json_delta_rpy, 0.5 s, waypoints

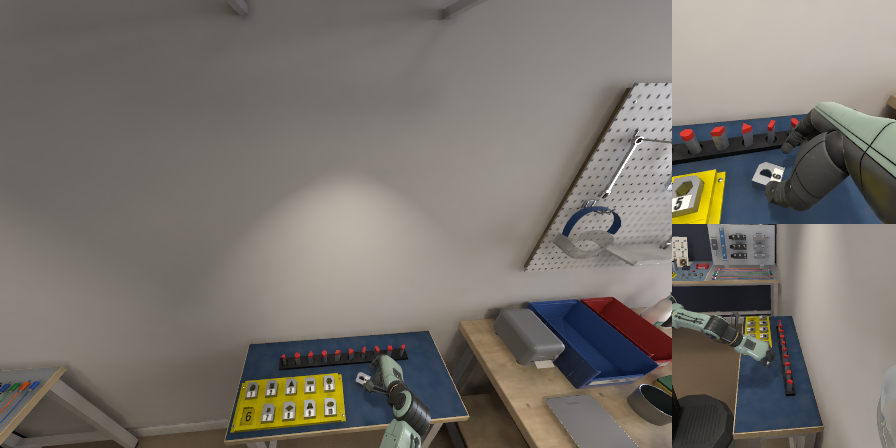R 505 -158 49, 25 43 -87, 86 -50 0, 30, tips 20 22 148, 20 91 150, 8 53 89, -13 48 79. Base. Head -5 31. Camera 120 -7 921, 85 -7 -52, -8 -100 0

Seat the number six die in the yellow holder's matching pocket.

{"arm": {"position": {"x": 8.8, "y": 16.2, "z": -30.7}, "rotation": {"roll": 0.0, "pitch": 0.1, "yaw": 1.1}, "thumb": {"thumb_x": 0.1, "thumb_y": -0.1, "thumb_z": 0.0}, "index": {"index_x": 0.0, "index_y": -1.1, "index_z": 0.0}, "middle": {"middle_x": -0.1, "middle_y": 0.1, "middle_z": 0.3}, "ring": {"ring_x": 0.0, "ring_y": 0.0, "ring_z": 0.1}}}
